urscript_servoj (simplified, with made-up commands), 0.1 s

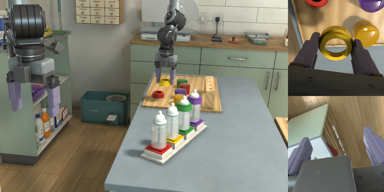R joints 1 1 30 114 0 -116 40, 369 -436 282, 0 0 -100, -94 -35 0, 94. L joints 42 77 -108 115 -28 -33 39, 178 384 115, 0 0 -100, 95 31 0, 57. Torso joints 718. Base. Camera 1056 -884 605, -58 74 -35, 78 63 2
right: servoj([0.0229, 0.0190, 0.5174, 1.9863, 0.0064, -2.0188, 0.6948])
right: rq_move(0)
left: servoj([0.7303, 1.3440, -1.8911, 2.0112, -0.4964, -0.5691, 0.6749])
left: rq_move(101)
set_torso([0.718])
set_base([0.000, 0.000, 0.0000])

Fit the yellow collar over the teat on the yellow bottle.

right: servoj([0.0233, 0.0185, 0.5182, 1.9858, 0.0066, -2.0186, 0.6938])
left: servoj([0.7668, 1.2607, -1.8207, 2.0394, -0.6596, -0.6155, 0.9786])
left: rq_move(130)
